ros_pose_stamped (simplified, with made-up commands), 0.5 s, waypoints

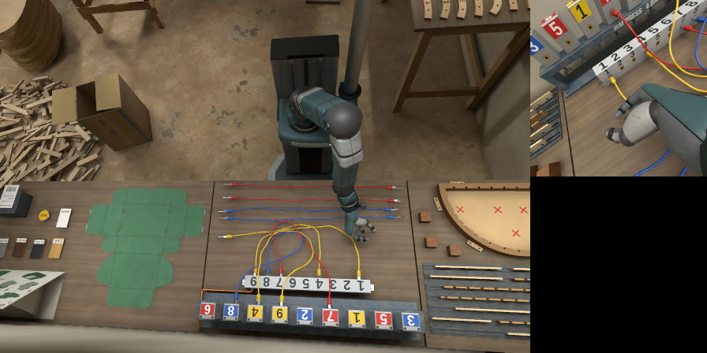R 478 238 92, 28 80 -53, 65 -56 -51, 12, tips 15 28 124, 15 66 125, 7 44 74. Base. Camera 755 30 1388, -37 -14 -92, -5 99 -14
pose: {position: {x: 0.4780, y: 0.2382, z: 0.0919}, orientation: {x: -0.837, y: -0.255, z: -0.287, w: 0.391}}
gripper: {position: 0.0123}
thumb: {thumb_x: 0.0149, thumb_y: 0.0276, thumb_z: 0.1241}
index: {index_x: 0.0154, index_y: 0.0662, index_z: 0.1249}
middle: {middle_x: 0.0067, middle_y: 0.0436, middle_z: 0.0739}
base: {forward: 0.0000, left: 0.0000, turn_left: 0.000}

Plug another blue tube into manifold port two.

pose: {position: {x: 0.4224, y: 0.2869, z: 0.0937}, orientation: {x: -0.754, y: -0.529, z: -0.250, w: 0.299}}
gripper: {position: 0.0121}
thumb: {thumb_x: 0.0149, thumb_y: 0.0276, thumb_z: 0.1239}
index: {index_x: 0.0153, index_y: 0.0660, index_z: 0.1249}
middle: {middle_x: 0.0066, middle_y: 0.0436, middle_z: 0.0733}
base: {forward: 0.0001, left: 0.0000, turn_left: 0.000}
